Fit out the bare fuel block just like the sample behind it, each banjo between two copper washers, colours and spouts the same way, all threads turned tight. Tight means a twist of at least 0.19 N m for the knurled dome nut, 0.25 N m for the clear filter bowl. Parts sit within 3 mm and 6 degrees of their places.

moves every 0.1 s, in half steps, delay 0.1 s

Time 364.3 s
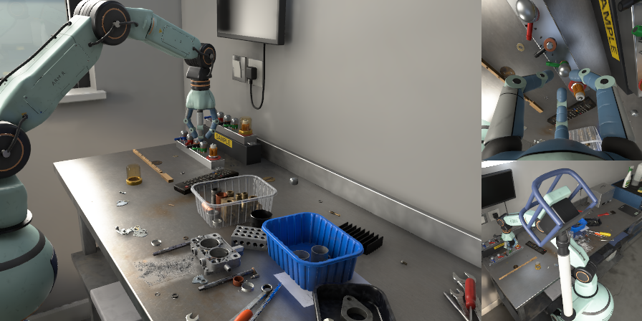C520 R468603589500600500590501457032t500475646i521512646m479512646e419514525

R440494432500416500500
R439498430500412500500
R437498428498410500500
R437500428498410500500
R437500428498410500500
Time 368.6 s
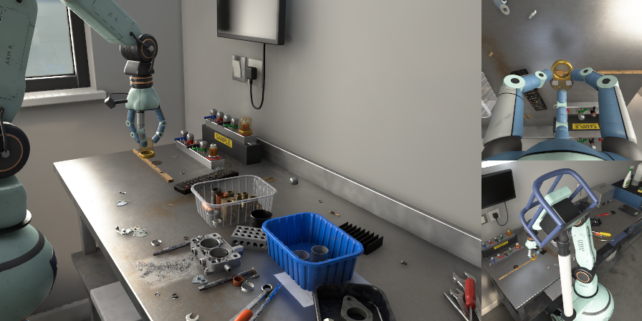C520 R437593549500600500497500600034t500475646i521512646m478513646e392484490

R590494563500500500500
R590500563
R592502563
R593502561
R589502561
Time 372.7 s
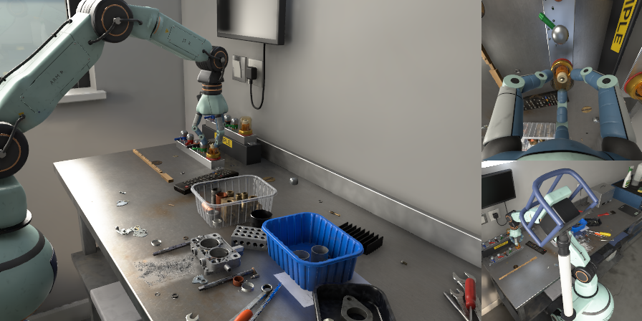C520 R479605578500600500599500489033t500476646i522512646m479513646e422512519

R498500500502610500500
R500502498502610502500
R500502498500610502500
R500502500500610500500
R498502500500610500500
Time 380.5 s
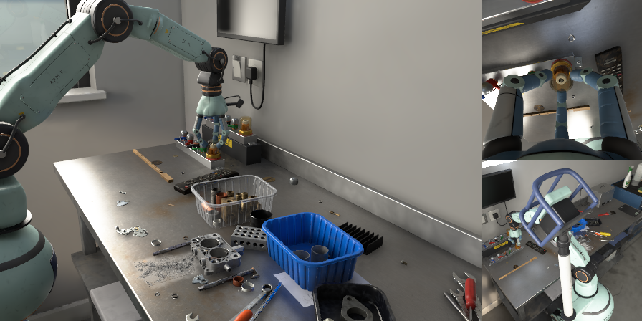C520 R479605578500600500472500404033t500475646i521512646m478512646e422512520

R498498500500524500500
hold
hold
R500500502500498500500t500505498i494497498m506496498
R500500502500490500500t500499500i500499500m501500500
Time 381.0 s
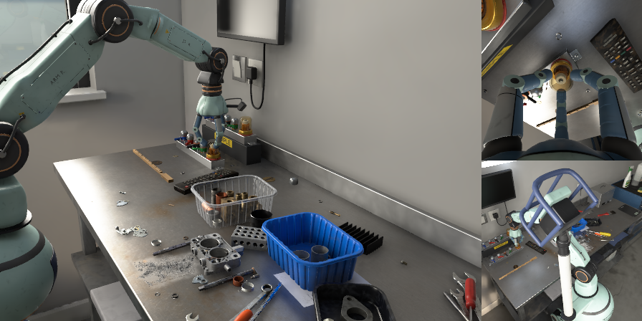C520 R479605578500600500444500417033t500474646i521512645m478512646e422512520

R498498500500448500500t500498500i502501500m498501500
R500500500500406500500t500497500i503501500m497501500
R500500500500388498500
R500500500500384498500
R500500500498382498500t500499500m499501500
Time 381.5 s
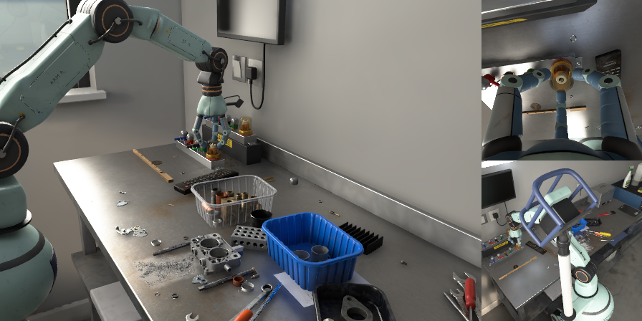C520 R479605578500600500501500400039t500471646i524514646m476513646e422512519

R500502500498384500500i501501500m499501500
R500500500498380500500
R502500500500384500500m499501500
R500500500500382500500
R500500500500382500500
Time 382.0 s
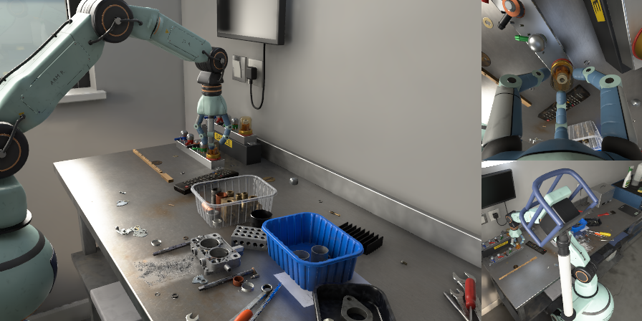C520 R479605578500600500590500457042t500471646i525514646m474514646e422512520

R500500500500382498500i501501500m500501500
R500500500500382498500
R500500500498382500500
R500500500498384500500
R500500500500380500500
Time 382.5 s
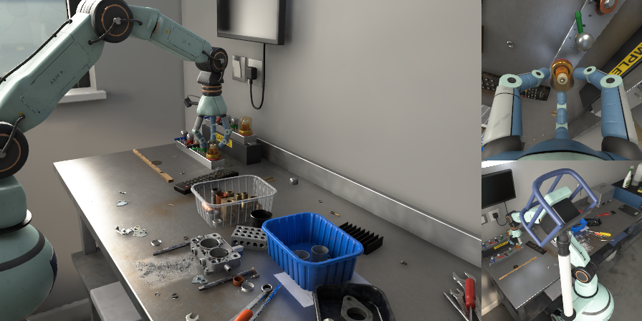C520 R479605578500600500578500562043t500471646i526515646m474515646e422512520

R500500500500382498500
R500500500498384498500
R500500500498382500500
R500500500500384500500
R500500500500382498500
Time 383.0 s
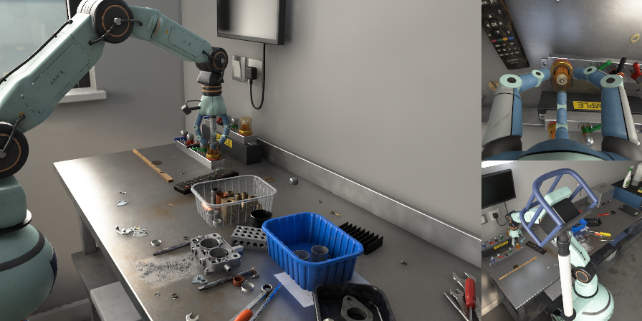C520 R479605578500600500477500597043t500471646i526515646m474515646e422512520

R500500500498382498500
R500500500498384500500
R500500500500384500500
R500500500500382498500
R500500500500384498500
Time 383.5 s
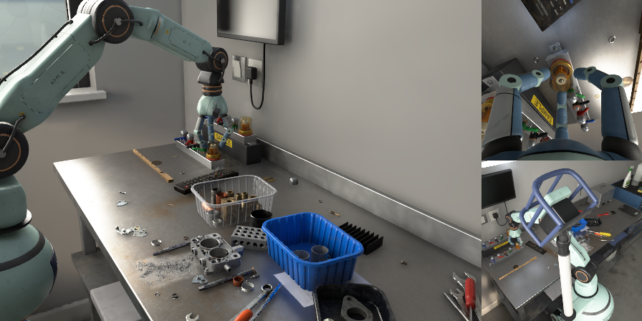C520 R479605578500600500402500521043t500471646i526515646m474515646e422512520

R500500500498390500500t500505500i497498500m504498500
R500500500498432500500
R500500500500486500500
R500500500502548500500t500499500i497498501m504498501
R500500500502596500500i497498501
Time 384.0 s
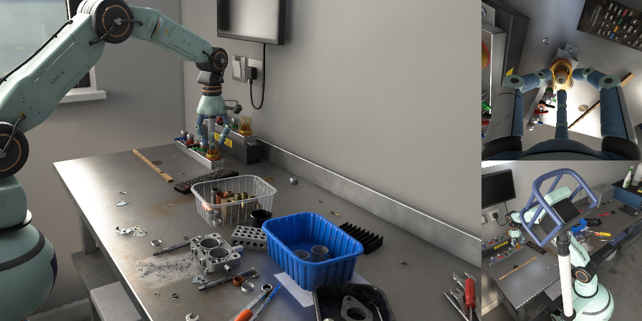C520 R479605578500600499413500451037t500474647i523514646m477513646e422512520

R500500500500614500500m499500500
R500500500500616500500i495497500
R500500500500618502500t500504499i495498498m506495498
R500500500502616502500t500508497i490495495m512492495
R502500500502620500500t500512496i486493493m517490493
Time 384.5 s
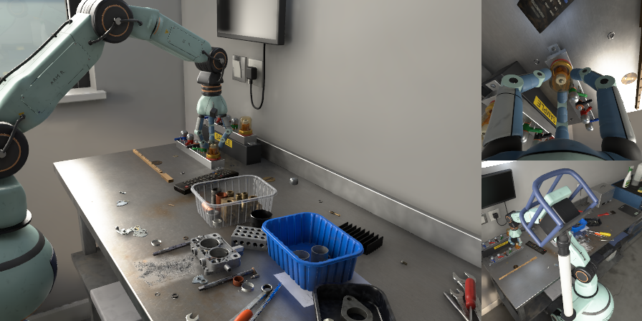C520 R479605578500600499413500549036t500473647i521511647m477514647e422512520

R502500500500618500500i485493493m515490493
R500500500500616502500m515489493
R500500500500618502500
R500500498500620502500i485494493
R500500498502620500500
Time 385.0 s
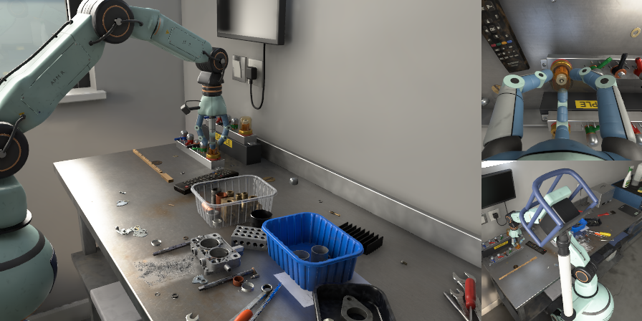C520 R479606578500600500506500600033t500475646i521510647m480514647e423512520

R500500498502618500500
R500498498500618502500
R500500498500616502500
R500500498502620500500
R498498498502616500500
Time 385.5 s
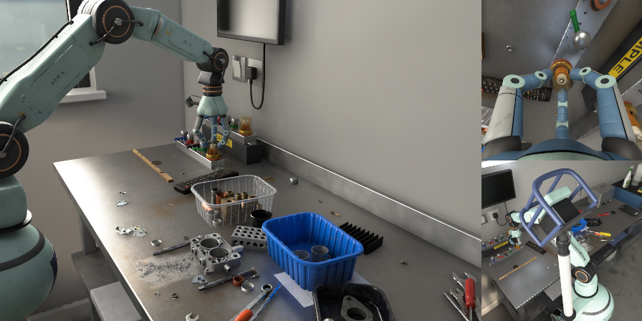C520 R479606578500600500593501537033t500475646i521511647m480514647e423512520

R498500498502616502500
R498500500500616502500
R498500500500618500500
R498500500502618500500
R498500500502618500500
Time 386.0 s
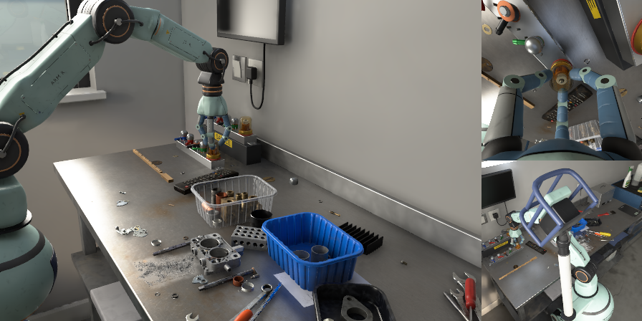C520 R479606578500600500574500433033t500475646i522510647m480514647e422512520

R498500500500616500500i484495493m513488493
R498500500500616502500
R498500500502618502500
R498500500502612500500
R498498502500568500500
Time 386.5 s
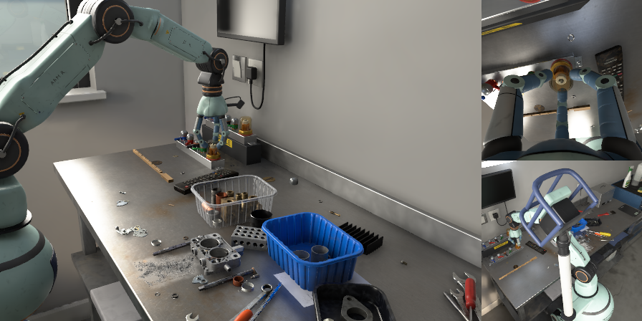C520 R479606578500600500471500404033t500475646i521511646m480513647e422512520

hold
R500500502
hold
Rt500508497i488496496m511492495
Rt500503499i496499499m504497499
R500498502500490500500t500499500i501500500m499500500
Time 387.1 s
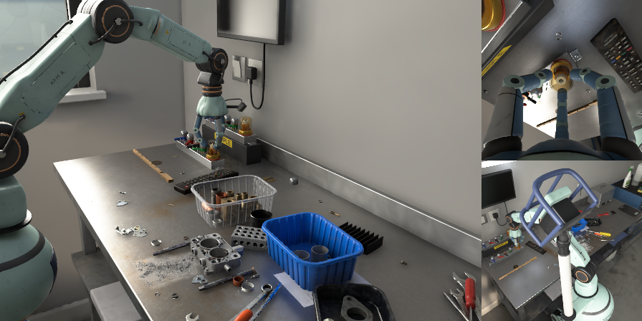C520 R479606578500600500444500417033t500475646i521511647m480513647e422512520

R500500500500448498500t500497500i503501500m497501500
R500500500500406498500t500495500i503502500m496502500
R500500500498386500500t500496500
R500500500498382500500t500499500
R500500500500380498500i502501500m498501500
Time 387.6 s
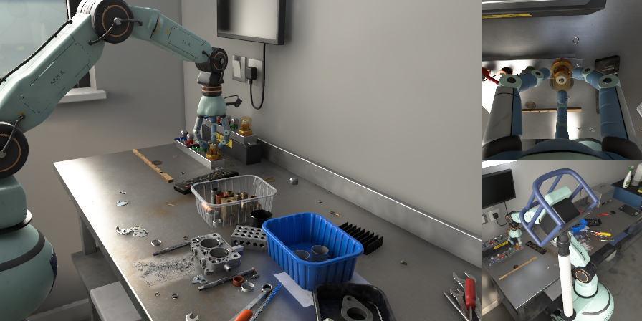C520 R479606578500600500511500401042t500470646i525513647m475515647e422512520

R500500500500382498500
R500500500500384500500
R500500500498382500500t500499500i500501499m500500499
R500500500498384500500
R500500500500380500500i500501500m500499500
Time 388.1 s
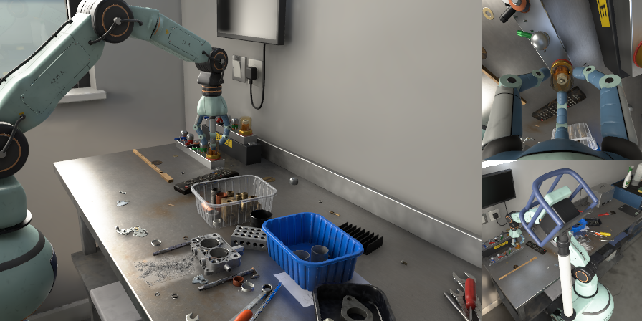C520 R479606578500600500595500468044t500470646i526514647m474516647e422512520

R500500500500384500500
R500500500500384498500
R500500500500384498500
R500500500498382500500
R500500500498384500500
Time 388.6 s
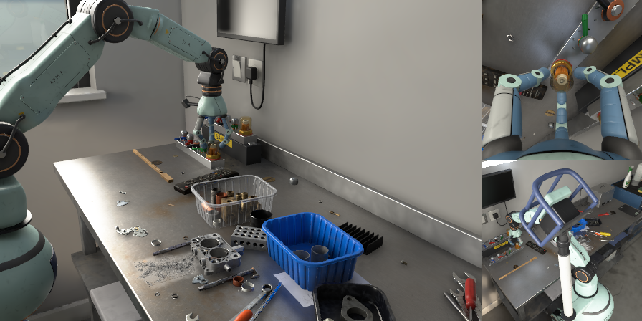C520 R479606578500600501571500571044t500470646i526515647m474515647e422512519

R500500500498382500500
R500500500500384498500
R500500500500384498500
R500500500498382500500
R500500500498382500500
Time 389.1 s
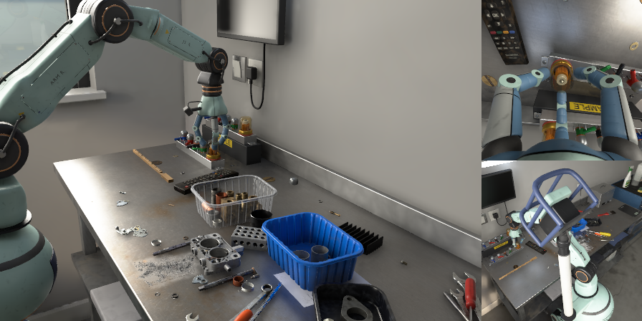C520 R479606578500600500467500594044t500470646i526515647m474515647e422512520

R500500500500384498500
R500500500500382498500
R500500500498382500500
R500500500498382500500
R500500500500382498500
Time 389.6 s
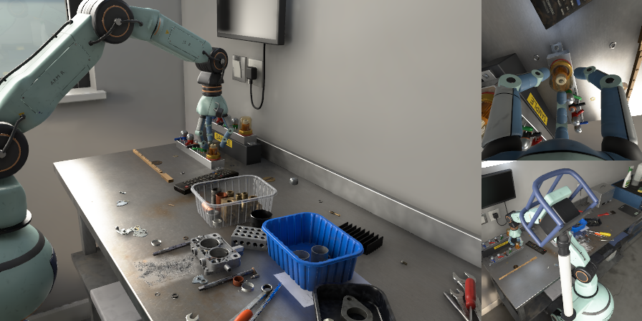C520 R479606578500600499401500511044t500470646i526515647m474515647e422512520

R500500500500390498500t500505500i495497500m505497500
R500500500500434500500
R500500500500486500500i495497500m505497500
R500500500500546500500i495497500m505497500
R500500500500592500500i497498499m503498499
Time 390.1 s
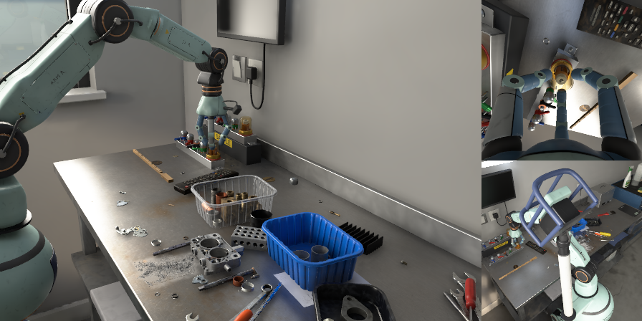C520 R479606578500600500410500457036t500474647i523513647m478513647e422512520

R500500500500612500500t500506498i492497496m508495496
R500500500502612502500t500511496i487494494m513492493
R502500500502614502500t500512495i485493493m514491492
R502500500500614500500m513491493
R500500500500616500500t500510496
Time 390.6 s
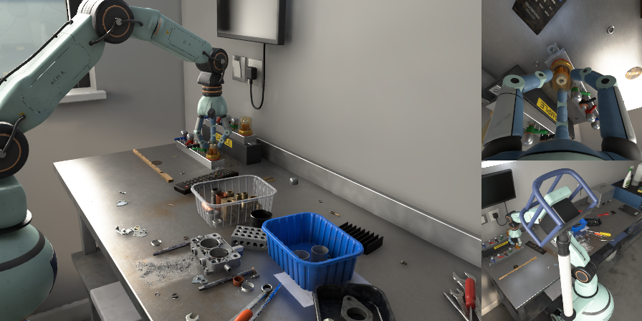C520 R479606578500600500417500556033t500475646i521512646m480513646e423512520

R500498500502616502500
R500498498502614502500
R500498498500616500500
R500498500500616500500
R500498500502614502500
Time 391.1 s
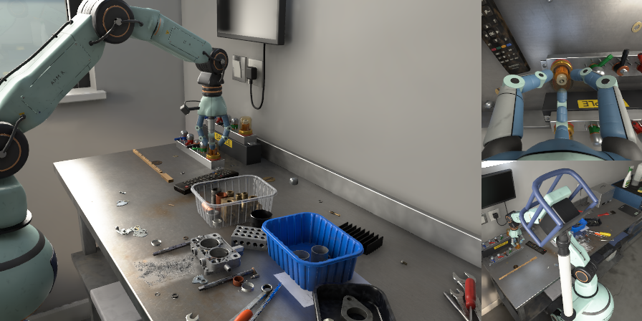C520 R479606578500600500512500599033t500475646i521512646m479512646e423512520

R500498498502614502500
R500498500500614500500
R498498500500614500500
R498498500502614500500
R500498500502616500500i486493494m513490494
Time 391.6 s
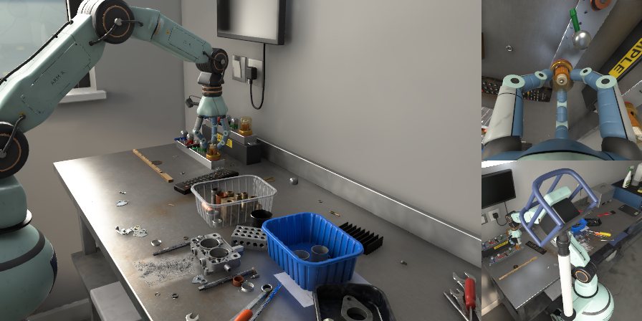C520 R479606578500600500593500537033t500475646i521512646m479512646e423512520

R500498500502612502500
R498498500500592500500
R498498500500574500500
R498498500502564500500
R500498500502562500500
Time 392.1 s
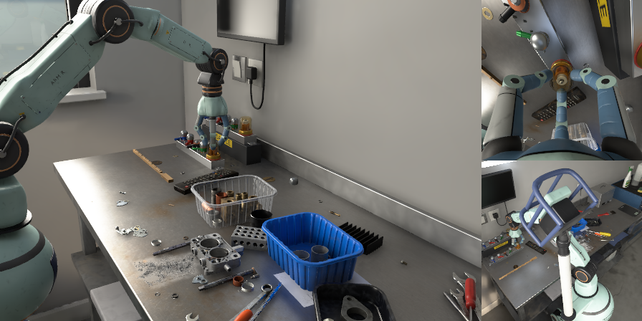C520 R479606578500600500587500451033t500475646i521512646m479512647e422512520

R500498500500562500500
R498498500500562500500
R498498500500562500500
R500498500500564500500
R500498500502562500500
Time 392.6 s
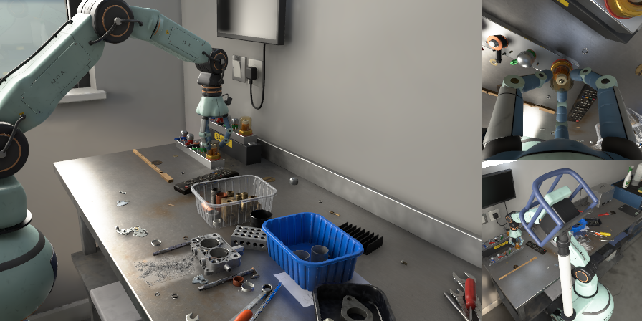C520 R479606578500600500545500411033t500475646i521512646m479512647e422512520

R500498500502564500500
R500498500500564500500i485494493m512488493
R500498500500560500500
R500500500500492500500i483497493m510486493
hold
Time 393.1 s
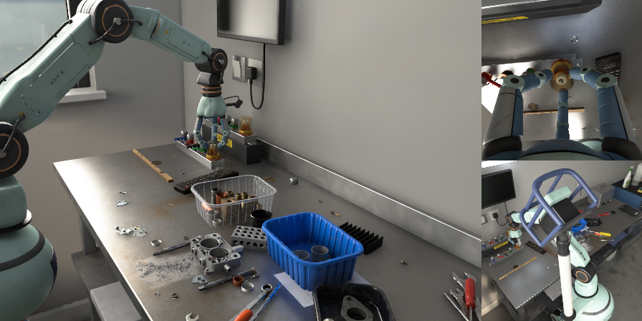C520 R479606578500600500496500400033t500475646i523509646m481515646e422512520

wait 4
Rt500517492i477491488m520483487
Rt500526487i467485479m530477478
Rt500526486i467485478m531477477
Ri467485478
hold
R498498500500502500500t500526487
R498498500500506500500
R498498500500508500500
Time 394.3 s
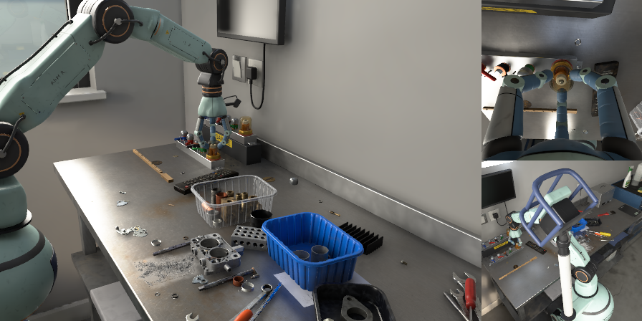C520 R479606578500600500508500400031t500476645i521511646m480512646e422512520

R498498500500510500500
R498498500500510500500
R500498500500508500500i465487478m529475477
R500500500500498500500
hold
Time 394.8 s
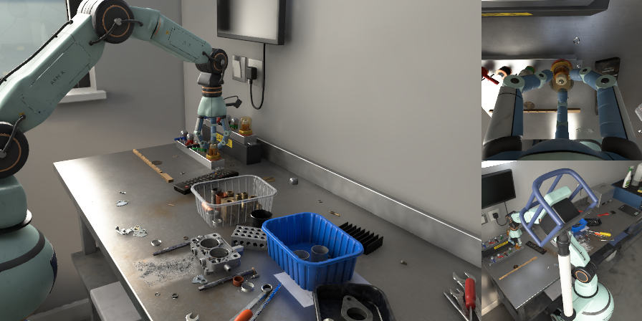C520 R479606578500600500503500400031t500476646i521510646m480513646e422512520

hold
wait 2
R498500500500500500500t500517492i476490488m521484487
R498500500500498500500t500504499i494498498m505495498
R500500500500498500500t500498500i501501500m499501500
R500500500500498500500t500497500i503502500m497502500
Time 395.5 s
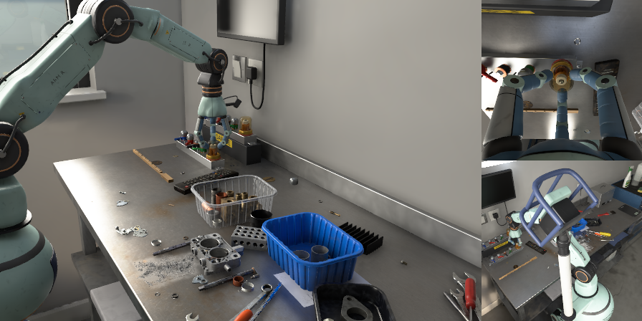C520 R479606578500600500506500400032t500475646i521511646m480513646e422512520

R500500500500496500500t500497500
hold
R500500500500498500500t500500499
R500498500t500499500i501501500m498501500
R500494500i501502500m497500500
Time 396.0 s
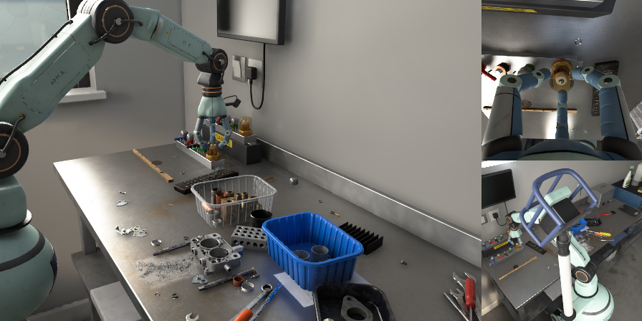C520 R479606578500600500509500400039t500472646i524513646m477515646e422512520

R500488500
R500484500t500499501
R500480500i501501500
R500478500
R500478500
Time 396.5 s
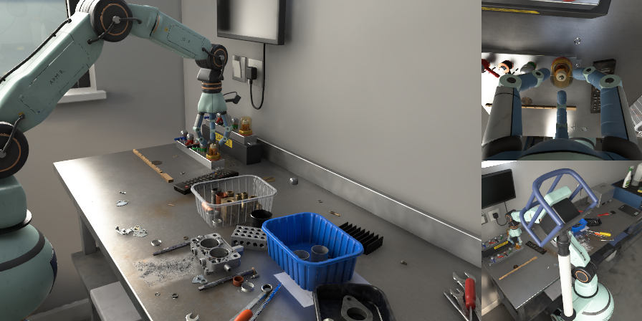C520 R479603578500600500509500400043t500470646i525515646m474515646e422511519

R500488500
R500496500
hold
hold
R491480491
R482464480
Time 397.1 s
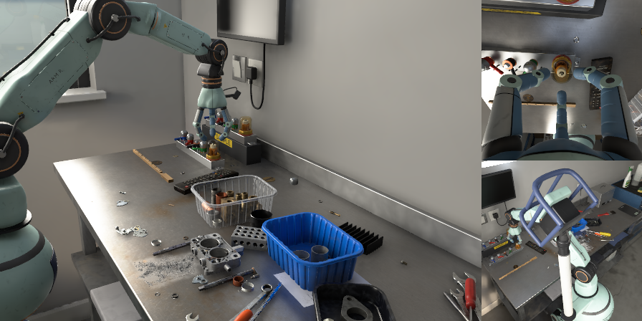C520 R479600578500600500509500400043t500470647i526515646m474515646e421510519

R463470462
R451484449
R454494453
R465498464
R480502480
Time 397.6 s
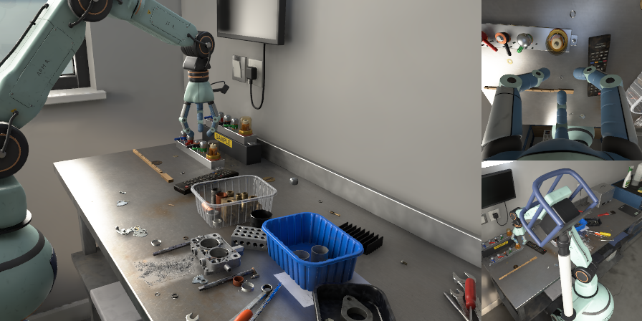C520 R469594568501600500509500400043t500470647i526515646m474515646e413499510

hold
R500500500
hold
hold
hold
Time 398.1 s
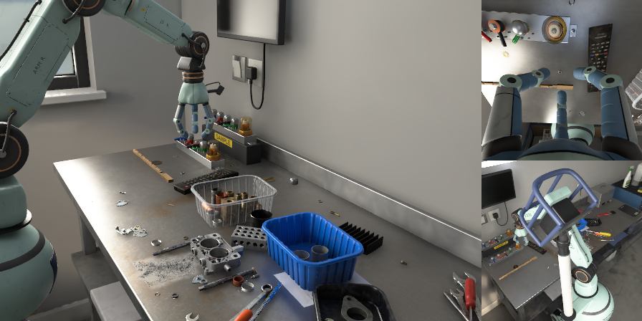C520 R467594566500600500509500400043t500470647i526515646m474515646e411497508

B500498500
B502492500
B503484500
B504477500
B506472500
B506470500
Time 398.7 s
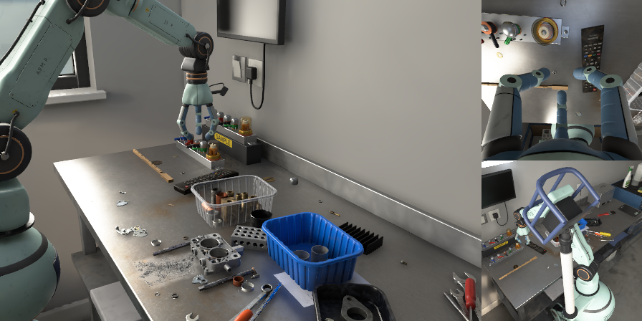C520 R471594561500600500509500400043t500470647i526515646m474515646e415497503

B506471500
B505474500
B504480501
B502488501
hold
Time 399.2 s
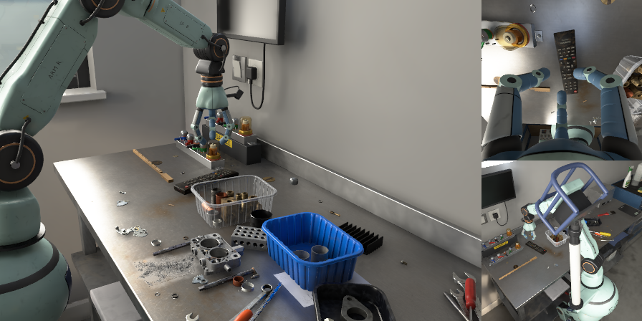C520 R482594550500600500509500400043t500470647i526515646m474515646e426497492

hold
hold
hold
hold
hold
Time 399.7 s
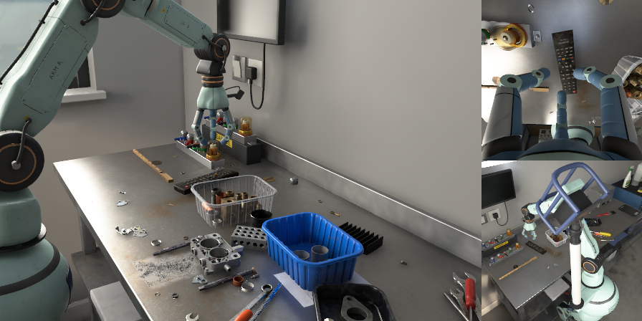C520 R482594550500600500509500400043t500470647i526515646m474515646e426497492

hold
R532500497500470500500t500501500i499499500m501500500
R565500492500438500500t500504499i496498499m504498499
R585500490500422500500t500504500i497498500m503498500
R589500491500416498500t500503499i497498499m503498499
